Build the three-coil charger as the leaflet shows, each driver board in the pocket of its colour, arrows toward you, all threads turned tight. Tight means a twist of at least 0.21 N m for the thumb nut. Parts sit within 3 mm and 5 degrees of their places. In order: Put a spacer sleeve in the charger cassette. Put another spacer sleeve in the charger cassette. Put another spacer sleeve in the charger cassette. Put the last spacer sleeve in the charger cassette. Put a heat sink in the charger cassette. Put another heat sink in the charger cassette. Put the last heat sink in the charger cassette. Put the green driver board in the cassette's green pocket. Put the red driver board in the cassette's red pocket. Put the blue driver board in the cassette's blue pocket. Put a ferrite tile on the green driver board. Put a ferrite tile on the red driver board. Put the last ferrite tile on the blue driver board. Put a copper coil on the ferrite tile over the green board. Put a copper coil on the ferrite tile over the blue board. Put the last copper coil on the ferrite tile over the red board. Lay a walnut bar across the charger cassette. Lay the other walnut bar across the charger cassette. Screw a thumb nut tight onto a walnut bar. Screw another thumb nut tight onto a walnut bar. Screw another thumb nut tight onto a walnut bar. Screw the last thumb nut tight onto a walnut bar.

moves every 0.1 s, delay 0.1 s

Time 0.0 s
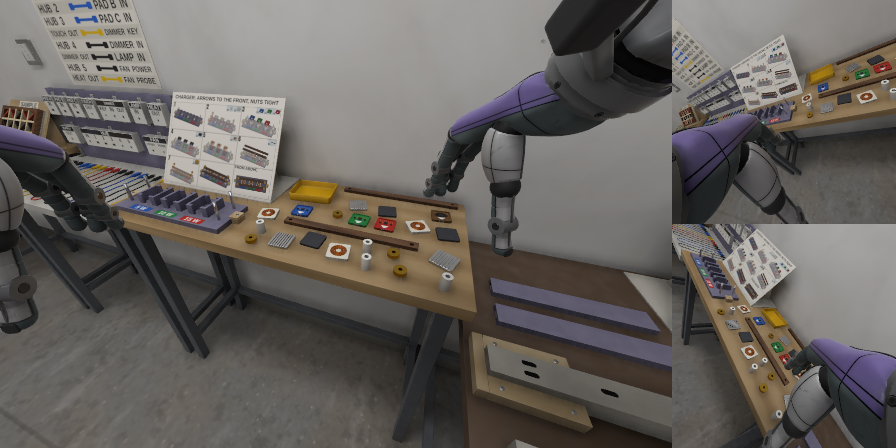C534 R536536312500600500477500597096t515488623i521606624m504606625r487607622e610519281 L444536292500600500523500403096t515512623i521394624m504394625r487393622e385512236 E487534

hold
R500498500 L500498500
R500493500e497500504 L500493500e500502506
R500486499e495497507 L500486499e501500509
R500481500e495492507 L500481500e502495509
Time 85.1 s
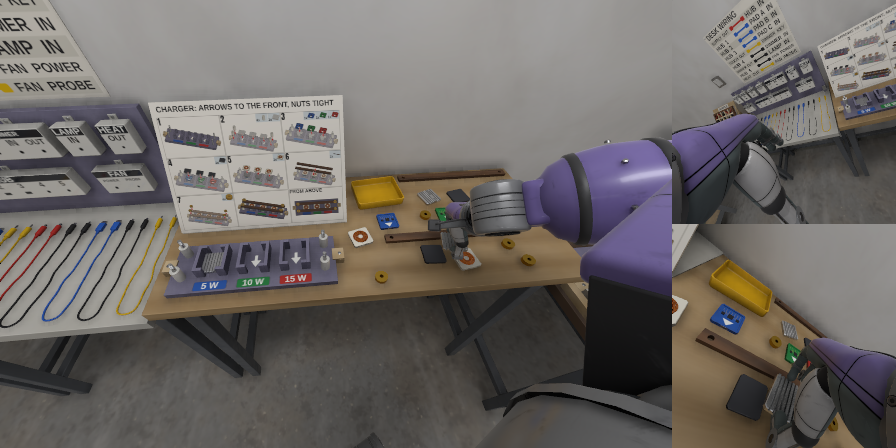C549 R560613336515599493513505599028t516518607i516577608m506545564r490543557e611530294 L404532217500600500553500415096t515512623i521394624m504394625r487393622e417530138 E468549

R450495492498496499500
R450495492498496499500
R449495492498496499500e461521537
R450495494498496498500e458519535
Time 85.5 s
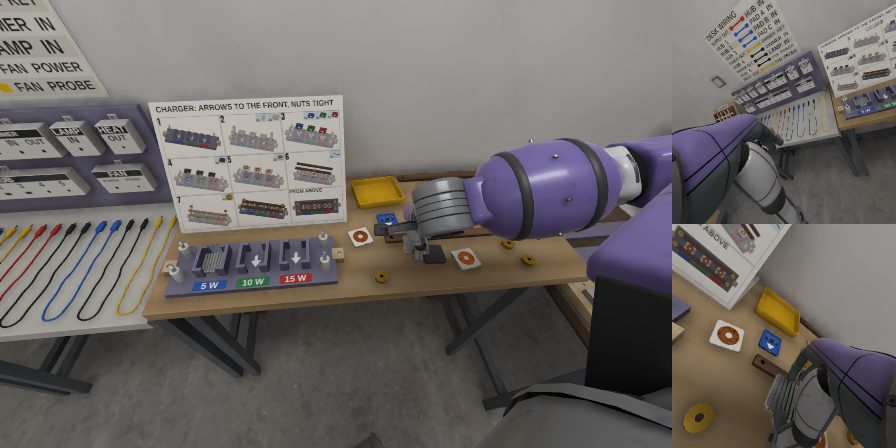C549 R537610332517598491507508599028t517518607i517577608m506545564r489544556e598540310 L404532217500600500553500415096t515512623i521394624m504394625r487393622e417530138 E468549

R449494495498496498500e454517533
R450495495498496499500e453516527
R450495497499496499500e452514523
R449495499498496499500e450511520
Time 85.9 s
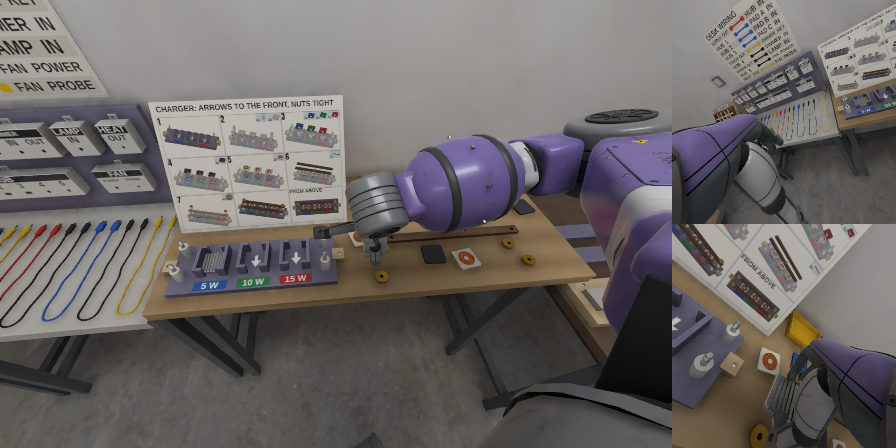C549 R515608330520597490501510599028t517518607i517577608m506545564r489544556e576547322 L404532218500600500553500415096t515512623i521394624m504394625r487393622e417530138 E468549

R449495502498496500500e450509515
R448495504498496500500e450506512
R448498504499495499500e450504509
R452503504499496499500e454504504
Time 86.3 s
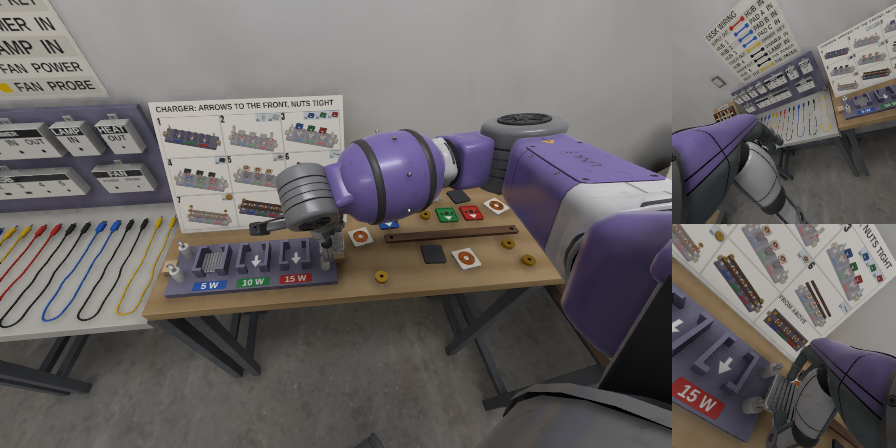C549 R493606331523597488496513599028t517518607i517577608m506545564r489544556e554550328 L404532217500600500553500415096t515512623i521394624m504394625r487393622e417530138 E468549

R461511504499497500500
R474518502499498500500
R489514501
R497504501500499501500
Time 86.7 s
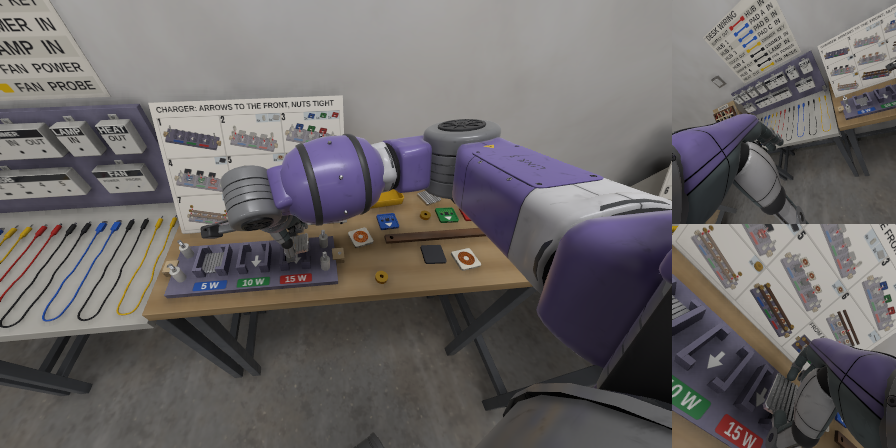C549 R478611332525596487492515598028t517518607i517577608m506545564r489544556e542553327 L404532218500600500553500415096t515512623i521394624m504394625r487393622e418530138 E468549

hold
hold
hold
R501502500
